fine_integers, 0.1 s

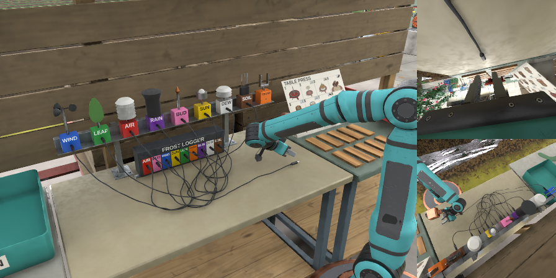R 543 -36 69, -7 -82 -57, 100 -8 0, 24. Camera -346 925 768, 76 -47 -44, -54 -84 -4
54316,-3583,6851,17218,15839,-8951,2448

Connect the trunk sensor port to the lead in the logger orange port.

54114,-4632,4242,17214,15847,-8961,2448
